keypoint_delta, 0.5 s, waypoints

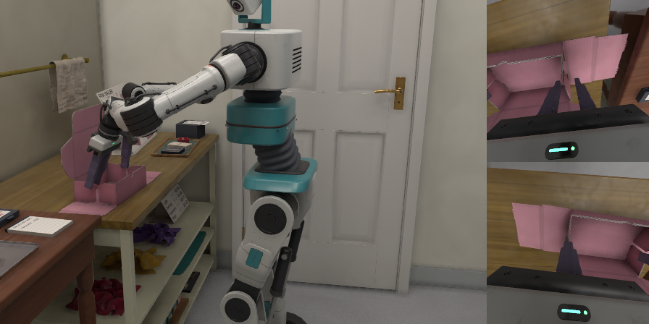R -415 503 1796, -17 98 4, -24 0 -97, 0. L -469 503 1582, -37 92 9, -24 0 -97, 36. Base. Camera 577, 0 26 96, 100 -1 0

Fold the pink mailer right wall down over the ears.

R500505501502500504499500495 L493530501508500535491501465 B500500500
